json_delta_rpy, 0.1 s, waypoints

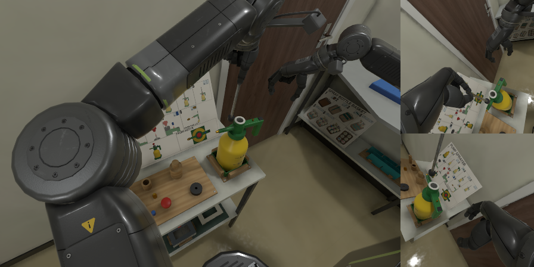R 484 -329 298, 0 0 -100, 86 51 0, 55, tips 15 12 125, 24 82 126, 6 82 125, -10 40 66, -21 39 60. L 487 -124 422, 0 -1 -100, -77 63 -1, 0, tips 15 -38 125, 16 -56 126, 6 -45 65, -10 -41 58, -22 -41 52. Base. Camera 165 182 703, 55 -33 -76, -48 -88 3

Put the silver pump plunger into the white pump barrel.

{"right": {"position": {"x": 0.1, "y": 1.2, "z": 0.5}, "rotation": {"roll": 0.0, "pitch": -0.3, "yaw": -0.3}, "grip": 0.57, "thumb": {"thumb_x": 0.1, "thumb_y": -0.2, "thumb_z": 0.0}, "index": {"index_x": 0.0, "index_y": -0.3, "index_z": 0.0}, "middle": {"middle_x": 0.0, "middle_y": 0.1, "middle_z": -0.1}, "ring": {"ring_x": -0.1, "ring_y": -0.7, "ring_z": 0.4}, "little": {"little_x": -0.5, "little_y": -0.2, "little_z": 0.0}}, "left": {"position": {"x": -4.5, "y": -33.7, "z": -4.2}, "rotation": {"roll": -0.4, "pitch": -0.9, "yaw": 0.0}, "thumb": {"thumb_x": 1.1, "thumb_y": -9.3, "thumb_z": -2.8}, "index": {"index_x": 2.0, "index_y": 8.5, "index_z": -2.5}, "middle": {"middle_x": 0.0, "middle_y": -0.1, "middle_z": 0.0}, "ring": {"ring_x": -0.2, "ring_y": 1.5, "ring_z": 1.4}, "little": {"little_x": 0.3, "little_y": 0.0, "little_z": -0.1}}, "base": {"forward": -0.1, "left": 0.0, "turn_left": 0.0}}
